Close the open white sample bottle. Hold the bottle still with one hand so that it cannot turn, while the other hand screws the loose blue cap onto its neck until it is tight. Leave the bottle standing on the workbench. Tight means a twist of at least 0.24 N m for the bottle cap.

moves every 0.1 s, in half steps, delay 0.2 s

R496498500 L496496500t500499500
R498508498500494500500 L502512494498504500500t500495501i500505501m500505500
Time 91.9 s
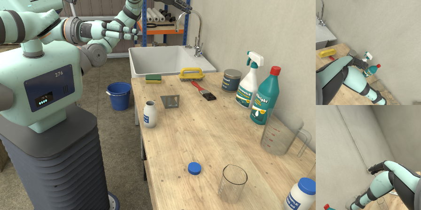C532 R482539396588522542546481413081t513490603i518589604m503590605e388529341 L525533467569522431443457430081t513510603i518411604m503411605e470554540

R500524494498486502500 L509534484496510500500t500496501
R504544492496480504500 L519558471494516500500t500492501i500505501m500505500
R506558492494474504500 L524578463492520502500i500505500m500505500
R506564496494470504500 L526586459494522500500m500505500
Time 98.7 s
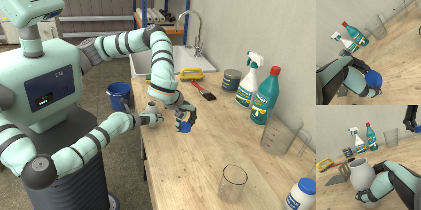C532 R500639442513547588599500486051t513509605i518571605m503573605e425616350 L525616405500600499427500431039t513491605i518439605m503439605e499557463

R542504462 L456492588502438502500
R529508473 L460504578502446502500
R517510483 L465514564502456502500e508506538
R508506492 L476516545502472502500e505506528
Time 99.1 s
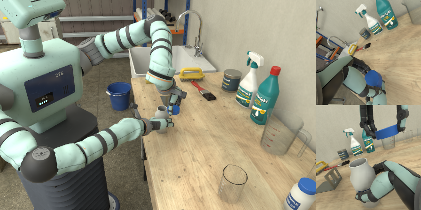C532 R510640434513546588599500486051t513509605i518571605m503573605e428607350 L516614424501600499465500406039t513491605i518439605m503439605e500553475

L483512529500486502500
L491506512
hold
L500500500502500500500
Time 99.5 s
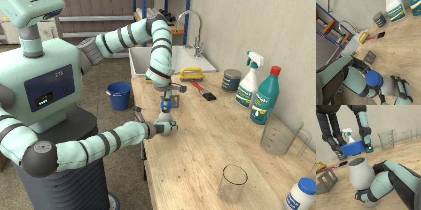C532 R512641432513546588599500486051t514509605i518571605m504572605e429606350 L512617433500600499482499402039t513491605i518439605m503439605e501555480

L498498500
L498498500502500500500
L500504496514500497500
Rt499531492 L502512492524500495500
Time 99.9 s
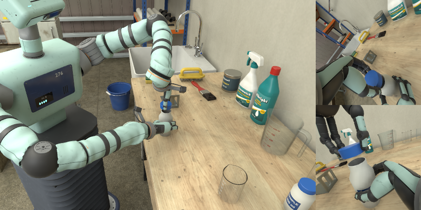C532 R512641432513546588599500486050t515509605i518571605m504572605e429606350 L512617433500600500482500402039t513491605i518439605m503439605e501555479

L502514490526500495500e485490431
L500514492524500495500e483490439
L498510496514500497500
L498506502
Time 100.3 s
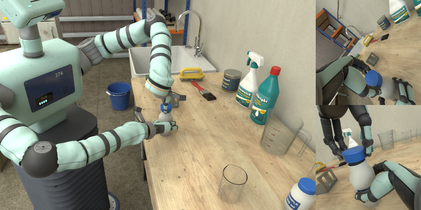C532 R512641432513546588599500486050t514509604i518571605m504572605e429606350 L512620432503599517483517403039t513491605i518439605m503439605e498552467

L498502510
L501500514
L500500510494502500500
L500502508486500501500
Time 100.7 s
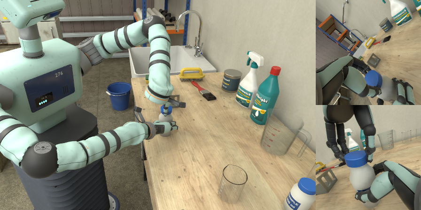C532 R512641432513546588599500486050t514509604i518571605m504572605e429606350 L512622433504598521483521404039t513491605i518439605m503440605e498553467

L500504508482500503500
L500504508480500505500
L500506506480500503500
Rt498531493m501487498 L500506504484500503500
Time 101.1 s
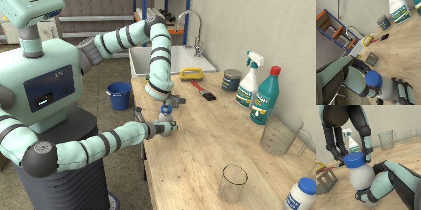C532 R512641432513546588599500486050t514509604i518571605m504572605e429606350 L513623434502599510482510402039t513492605i518440605m503440605e501555475

L498504500492500502500
L498504498
hold
hold
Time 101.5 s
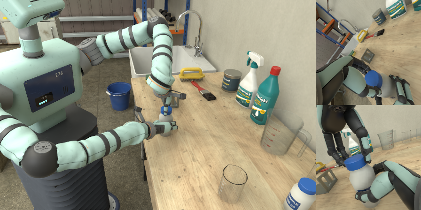C532 R512641432513547588599500485050t514509604i518571605m504572605e429606350 L512624434500600501482501402039t513492605i518440605m503440605e502557479

L500500500500516500500
L500500500500536500500
L502500500500562500500
L504500500500584500500
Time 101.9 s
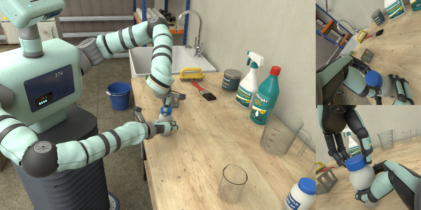C532 R512641432513547588599500485050t514509604i518571605m504572605e429606350 L513624434500600501473501404039t513492605i518439605m503440605e501556479

L502500498500592500500
L502500498500594500500e496496552
L502502498500594500500
L502502498500594500500
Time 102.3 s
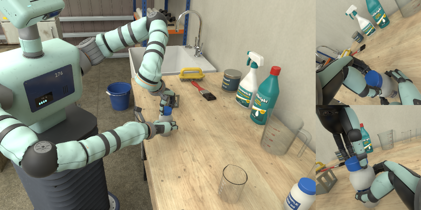C532 R512641432513546588599500485050t514509604i518571605m504572605e429606350 L513624433500600500423500437039t514492605i518440605m503440605e500553488

R496502500500500500500 L502500496500594500500
L500500496500596500500t500467492
L500502496500596500500
L498502496500594500500
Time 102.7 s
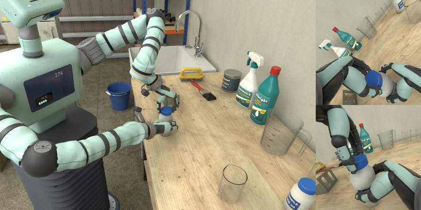C532 R512641432513546588599500485050t514509604i518571605m504572605e429606350 L514625432500600501400500502039t514492605i518440605m503440605e498555505

L498500498500594500500
L498502498500594500500
L496502498498594502500
L496500498498588502500e489500519
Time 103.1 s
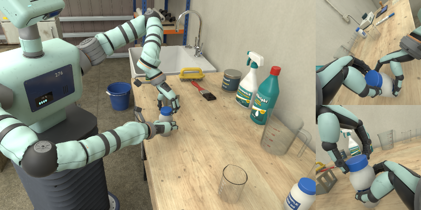C532 R512641432513546588599500485050t513509604i518571605m504572605e429606350 L513625432500600502426499567039t514492605i518440605m503440605e493559520

L498500500498554500500
L500500500
L500500500500504500500
hold
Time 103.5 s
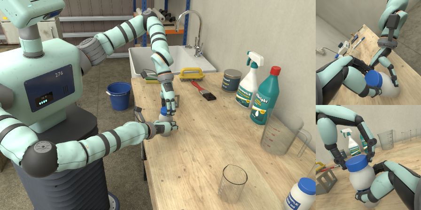C532 R512641432513546588599500485050t513509604i518571605m504572605e429606350 L513625432500600501467499595039t514491605i518439605m503440605e491559522

hold
L498498500
hold
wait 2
L498498500
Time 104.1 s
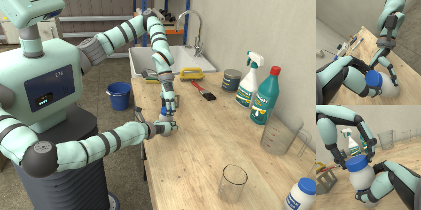C532 R512641432513546588599500485050t513509604i518571605m504572605e429606350 L513625432500600501468499595039t514491605i518439605m503440605e491559522

Lt499468492
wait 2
Lt499470493i499518495
Lt499485498i499509498m501505498
L500500500500496500500t501500500i500500501m500501500
L500502500500490500500t500501500i500499500m500499500
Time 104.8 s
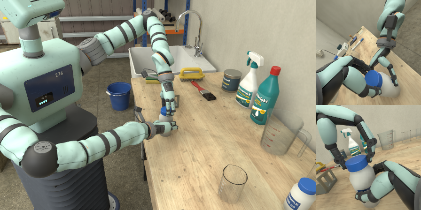C532 R512641432513546588599500485050t513509604i518571605m504572605e429606350 L513625432500600501468499595040t514492605i518439605m503440605e491559522

L500500500500480500500t500501500i500499500m500498500
L500500502500450500500t500501500i500498499m500498500
L500498502500422500500t500503500i500497500m500497500
L500496500500408498500t500504500i500492500m500491500
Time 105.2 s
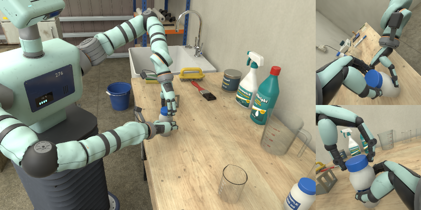C532 R512641432513546588599500485050t513509604i518571605m504572605e429606350 L513625432500600501449499586045t514494605i518436605m503438605e492559522

L500496500500406498500t499501500
L500496500500406498500t499497500e524476425
L498496502500404498500i500499500
L498498504502404500500
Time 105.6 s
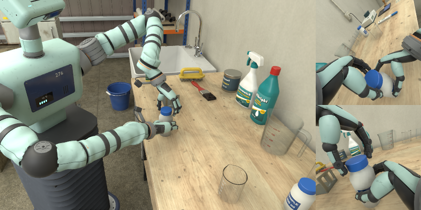C532 R512641432513546588599500485050t513509604i518571605m504572605e429606350 L514625432500600500406500533054t513496605i518429605m503429605e496556511

L496498504502406500500t501497500
L496498502502406500500t501496500
L496496502502406500500t502496500
L496496502502406500500t503495500
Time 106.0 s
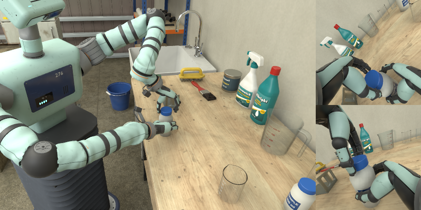C532 R512641432513546588599500485050t513509604i518571605m504572605e429606350 L514625433500600500407500463054t511495604i518429605m503429605e499552493

L494498500502412500500
L494498500500444500500t504494500
hold
Lt504495500
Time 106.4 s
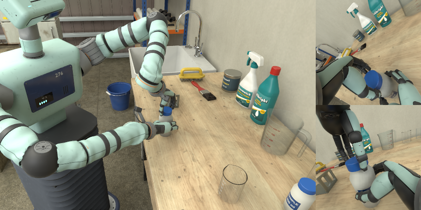C532 R512641432513546588599500486050t513509604i518571605m504572605e429606350 L513625433501600500444500417052t511494604i518429605m503429605e500554482

Lt504495500
Lt503497500i500503500m500503500
L500498500t501499500i500505500m500505500
Lm500505500
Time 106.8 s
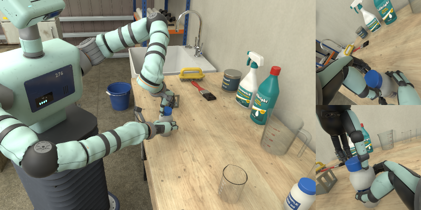C532 R512641432513546588599500486050t513509604i518571605m504573605e429606350 L513625434501600500445500417052t512494604i518430605m503429605e501554482

L498498500500502502500i500505500m500505500
L498498500500506502500i500505500m500505500
L498498500500512500500i500505500m500505500
L498496500502522500500i500505500m500505500
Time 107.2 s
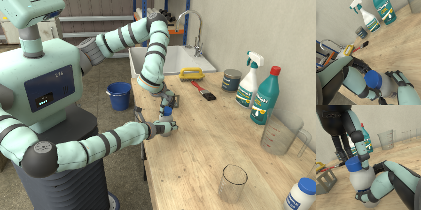C532 R512641432513546588599500486050t513509604i518571605m504572605e429606350 L513625434500600500443500418046t512495604i518436605m503436605e500554482

L500496500502550500500i500505500m500505500
L500498498500578500500i500501500m500505500
L500498498500590502500t499496501i500502500m500501500
Rt500531493 L500498498500594502500t499485500i499508498m500503499
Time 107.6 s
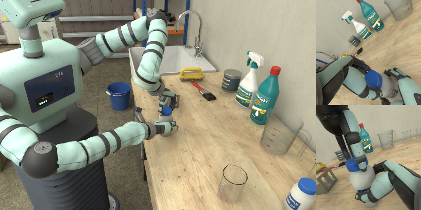C532 R512641432513546588599500486050t513509604i518571605m504572605e429606350 L514625433501600501417501444043t514495604i518439606m503441606e500552488

L500498496500594500500t500473496i499516495m500506497
L498498496500592500500t501466493i499520493m501509496
L498498498500592502500t500467493
L498498498498592502500i499520494m501510497
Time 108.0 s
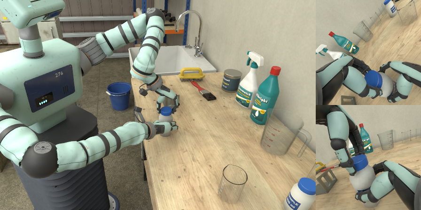C532 R512641432513546588599500485050t513509604i518571605m504572605e429606350 L514625432500600501401500512040t514493605i518440605m503441605e497554504

L496498498498594500500
L496498498500594500500
L496500498500592502500
L498498498498586502500
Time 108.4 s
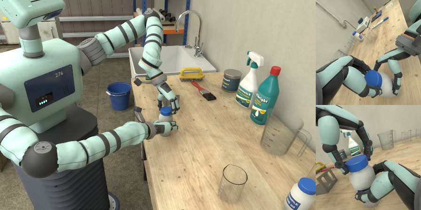C532 R512641432513546588599500485050t514509604i518571605m504572605e429606350 L513625432501600501433500574039t514492605i518439605m503440605e493558519

L500498498498552502500
L500498498498518500500
hold
hold
